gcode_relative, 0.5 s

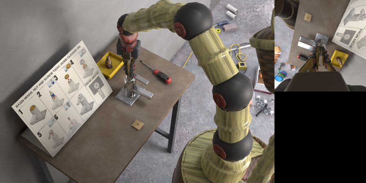R 489 -348 180, 0 0 -100, 100 7 0, 7. Base. Camera 171 661 1493, 16 -56 -81, -96 -27 0

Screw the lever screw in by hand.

G91 G1 X4.9 Y-4.2 Z-0.2 A0.5 B0.0 C-62.0 S4.8
